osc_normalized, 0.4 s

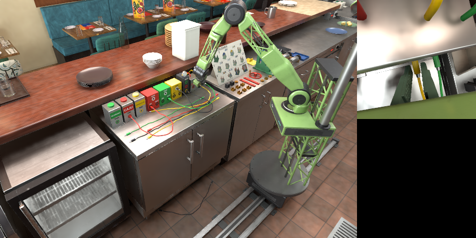R 721 -298 906, -1 -56 -83, -64 -63 44, 21. Base. Camera 756 1445 1913, 6 -79 -61, -100 -7 -1

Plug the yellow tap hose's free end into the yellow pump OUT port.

[0.037, 0.250, 0.222, 0.135, -0.031, 0.098, 0.59, 0.000, 0.000, 0.000]
